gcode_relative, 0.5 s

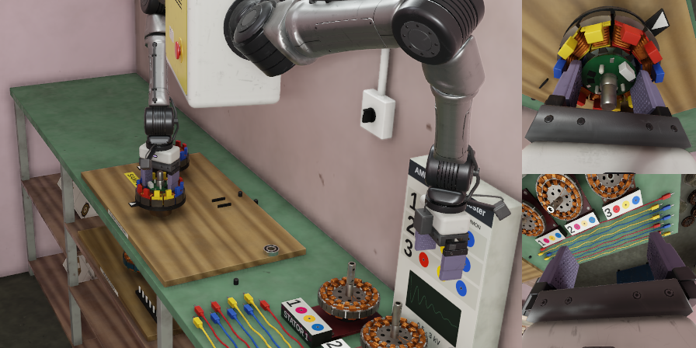R 301 -447 1135, 0 0 -100, 0 -100 0, 94. L -66 419 906, 0 0 -100, -78 63 0, 66. Base. Camera -350 -1648 1893, 24 88 -42, 97 -24 4

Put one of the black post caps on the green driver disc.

T2 G91 G1 X0.0 Y0.0 Z19.1 A0.0 B0.0 C0.0 S81.5
